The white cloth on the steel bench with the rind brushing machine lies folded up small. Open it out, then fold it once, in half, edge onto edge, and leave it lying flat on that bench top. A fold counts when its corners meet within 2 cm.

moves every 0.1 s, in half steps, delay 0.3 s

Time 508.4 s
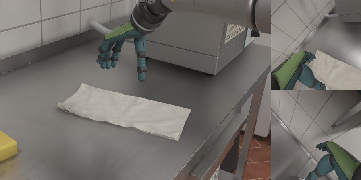C524 R494515563500600499403500526096t515488623i521606624m504606625r487607622l472604602e579501608 L500579460500600499569499427090t515505624i521400625m504401625r488401622l473402606e575522384

L478490471498514501500
L488494484
L495498496
hold
hold
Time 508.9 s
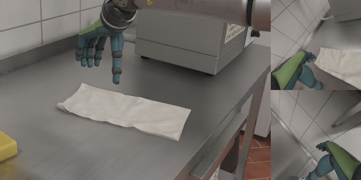C524 R494515563500600500403500526096t515488623i521606624m504606625r487607622l472604602e579501608 L489575447500600500553500415090t515505624i521400625m504401625r488401622l473402606e572521385

L491506512500488500500t500494500i500506500m500506500r500506500l500505502
L484512524500474500500t500489500i500512500m500511500r500511500l500510504
L481516530501466502500t500488500i500512500m500512500r500512500l500512503
L480518529501464502500t500489500i500512500m500512500r500512500l499512501
L481518530501464502500t500489500i500512500m500512500r500512500l500510499
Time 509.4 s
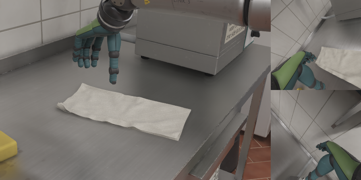C524 R494515563500600499403500526096t515488623i521606624m504606625r487607622l472604602e579501608 L487575448500600499557500418083t515502625i521405625m504404625r488404622l473406608e571521386

L481518530501464502500t500489500i500512500m500512500r500512500l500503499
L482520527501464502500t500491500i500505500m500505500r500505500l500503500
L483522526501464502500t500497500i500504500m500504500r500504500
L485522525500462500500t500497500
L487522522500464500500i500503500e477504521
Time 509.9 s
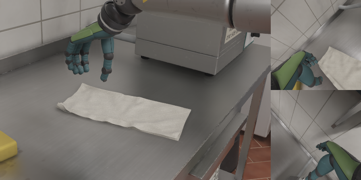C524 R494515563500600500403500526096t515488623i521606624m504606625r487607622l472604602e579501608 L482580455499600500581501441045t515484625i521424625m504424625r488424622l473421609e568523389

L486524520501464502500i500501500m500501500
L486522520501464502500
L488524519501464502500
L489524516501462502500
L492526514500462500500
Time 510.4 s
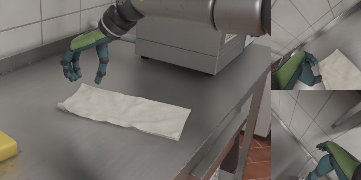C524 R494515563500600500403500526096t515488623i521606624m504606625r487607622l472604602e579501608 L478586461498600499596502472038t515480625i521427625m504426625r488426622l473424609e562525395

L492526514500464500500
L493526511501464502500
L494528509501462502500
L495526508500464500500e478512534
L497528507500466500500
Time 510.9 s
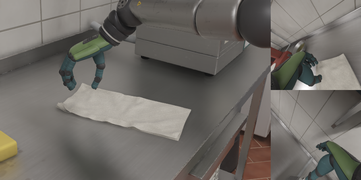C524 R494515563500600500403500526096t515488623i521606624m504606625r487607622l472604602e579501608 L475593465497600499600503506038t515480625i521427625m504426625r488426622l473424609e556530402

L498528504498464501500
L499528503498466501500
L499524503500478500500
L500522500500490500500
L500520500
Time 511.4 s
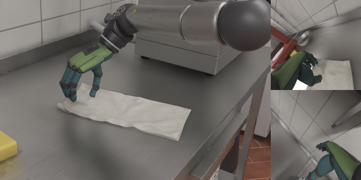C524 R494515563500600500403500526096t515488623i521606624m504606625r487607622l472604602e579501608 L474600467497600498592504539038t515480625i521427625m504426625r488426622l473424609e551535411

L501518502
L500510500
L499504498t500503500i500497500m500498500r500497500l500498500
L496504498
L496504498t501503500m500498500
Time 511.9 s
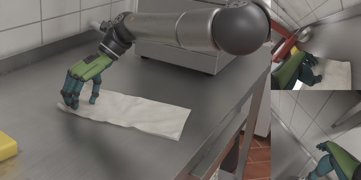C524 R494515563500600499403500526096t515488623i521606624m504606625r487607622l472604602e579501608 L474605467497600498589504546038t514480624i521427625m504426625r488426622l473424609e549538415

L496504498t501505500i500497500m500497500r500497500l500497500
L495504496500500500500r500498500
L495504496t501507500i500495500m500495500r500496500l500495500
L496504498t501505500i500498500m500498500r500498500l500498500
L496504498t501508500i500495500m500495500r500495500l500495500
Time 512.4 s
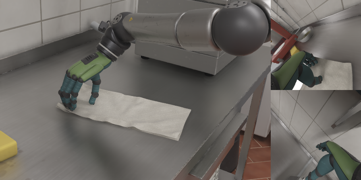C524 R494515563500600499403500526096t515488623i521606624m504606625r487607622l472604602e579501608 L473605467497600498589504546046t515484624i521423625m504423625r488422622l472421609e549538415

L496504498t501506500i500498500m500498500r500497500l500498500
L495504496t501509500i500495500m500495500r500495500l500496500
L495504499t501506500i500497500m500497500r500498500
L495502499t500508500i500494500m500494500r500495500l500496499
L496502498i500497500m500496500
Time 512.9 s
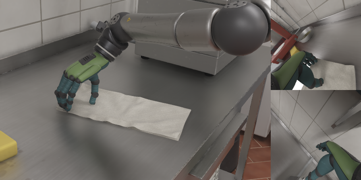C524 R494515563500600499403500526096t515488623i521606624m504606625r487607622l472604602e579501608 L471606466497600498589503546059t515491624i521418625m504418625r488417622l472415610e549538415

L496502498t500507499i500495500m500495500r500494500l501497499
L496502498i500496500m500496500
L496502498t500505499i500495500m500495500r500495500l500497499
L496502498t500503500l500497499
L496502498
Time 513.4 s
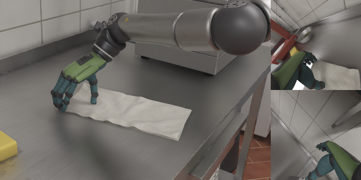C524 R494515563500600499403500526096t515488623i521606624m504606625r487607622l472604602e579501608 L470606465497600498589503546076t516501624i521411626m504411625r487410622l473409608e549538415

L497498499t500500501l500498499
L500484500t499498501
L501470502t499497501e498482492
L500462500500510500500t500495501i500501500m500501500r500505500l500503502
L499466498500518500500t500491501i499504500m500502500r500506500l500504502
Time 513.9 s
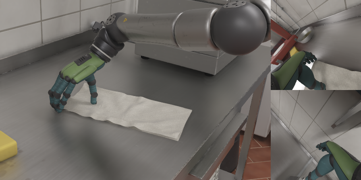C524 R494515563500600499403500526096t515488623i521606624m504606625r487607622l472604602e579501608 L469605465497600498589503546083t516505624i521407626m504407625r487406622l473406607e549539416

L499480498500514500500t500499500i499500500m501500500r500499500l500499500
L500494500t500498500i500502500m500501500r500502500l500503501
Lt500502499i500497500m500499500r500496500l500497499
hold
Li500498500
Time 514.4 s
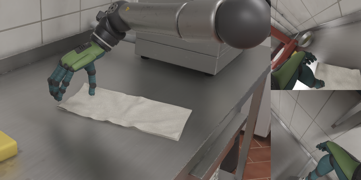C524 R494515563500600499403500526096t515488623i521606624m504606625r487607622l472604602e579501608 L469598465497600498593503538075t515498625i521409626m504408625r487409622l472407608e549534412

hold
L502494499500508500500
L502482496500522500500
L505470492500532500500
L505468490499536498500
L507468489499536498500
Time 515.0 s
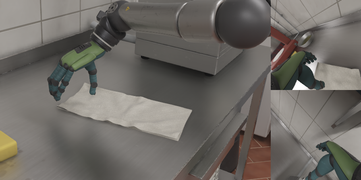C524 R494515563500600499403500526096t515488623i521606624m504606625r487607622l472604602e579501608 L469598465497600498593503535078t515499624i521407626m504407625r487406622l472405607e550534411

L509470488502534499500
L510472485502534499500
L510472482500534500500
L514472480499534498500
L514472477499534498500
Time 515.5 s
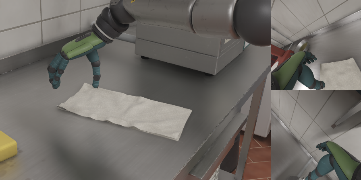C524 R494515563500600499403500526096t515488623i521606624m504606625r487607622l472604602e579501608 L471590462498600499600502505078t515499624i521407626m504407625r487406622l472405607e555529403

L516474476500536500500e526478470
L518476475501534497500
L518476473501534497500
L519478470499534498500
L519478470499534498500
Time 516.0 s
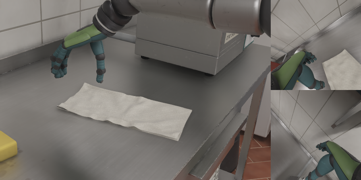C524 R494515563500600499403500526096t515488623i521606624m504606625r487607622l472604602e579501608 L475582457498600499596502472078t515499624i521407626m504407625r487406622l472405607e562525394

L519480474500530500500
L514488480500522500500
hold
hold
hold
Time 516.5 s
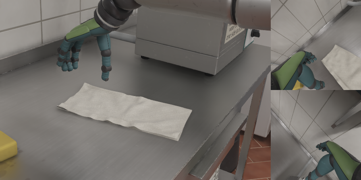C524 R494515563500600499403500526096t515488623i521606624m504606625r487607622l472604602e579501608 L480576450499600500583500444078t515499624i521407626m504407625r487406622l472405607e569522388

L500500500
hold
hold
hold
hold
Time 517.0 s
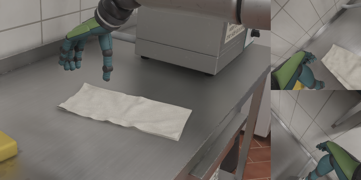C524 R494515563500600499403500526096t515488623i521606624m504606625r487607622l472604602e579501608 L481576448500600500580500440078t515499624i521407626m504407625r487406622l472405607e570521387

hold
hold
hold
hold
hold
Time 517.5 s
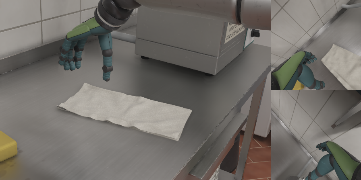C524 R494515563500600499403500526096t515488623i521606624m504606625r487607622l472604602e579501608 L481576448500600499580500441078t515499624i521407626m504407625r487406622l472405607e570521387

done
